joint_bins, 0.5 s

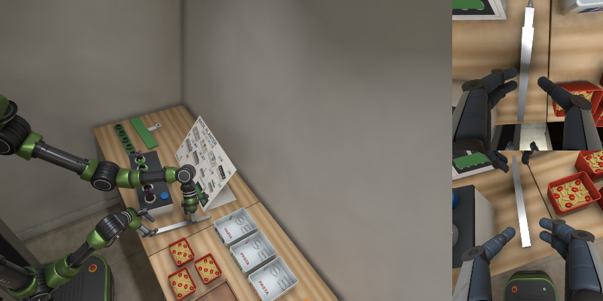R joints -17 2 127 30 -82 98, 552 -46 100, 64 3 -76, 4 -100 -1, 37, tips 0 -28 146, 12 26 147, -12 26 147. L joints -15 51 55 37 -88 117, 723 -21 82, 0 0 -100, 12 -99 0, 31, tips 0 24 145, 12 -24 146, -12 -23 147. Torso joints 578. Base. Camera 590 -692 1221, 26 66 -71, 96 -26 11

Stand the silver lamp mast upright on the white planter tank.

128 128 128 128 128 128 74 128 128 128 128 128 128 128 128 128 129 127 121 129 133 123 62 128 128 128 128 128 128 128 128 128 128 128 128 128
